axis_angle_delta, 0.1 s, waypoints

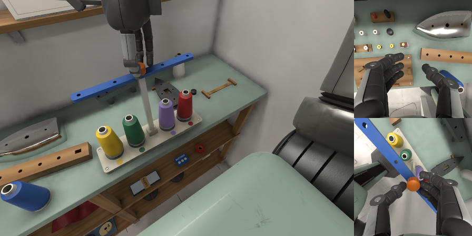R 424 -134 283, 1 1 -100, 85 -52 0, 27, tips 0 -23 145, 23 22 146, 0 22 147, -23 22 146. L 491 363 153, 29 -4 -96, -14 -99 0, 39, tips 0 29 145, 23 -28 146, 0 -28 146, -23 -28 147. Base. Camera 117 -39 482, 53 -34 -78, -54 -84 0

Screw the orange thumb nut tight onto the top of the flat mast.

right position: 0.0 -0.1 -0.1; rotation: 0.24 0.17 0.96 0.6; gripper: 1.9; thumb: 0.0 0.4 0.0; index: 0.0 -0.4 0.0; middle: 0.0 -0.5 0.0; ring: 0.0 -0.5 0.0
left position: 0.0 0.0 0.0; rotation: 0.32 -0.93 -0.17 0.1; gripper: 4.0; thumb: 0.0 0.0 0.0; index: 0.0 0.0 0.0; middle: 0.0 0.0 0.0; ring: 0.0 0.1 0.0
base: 0.0 -0.1 0.0
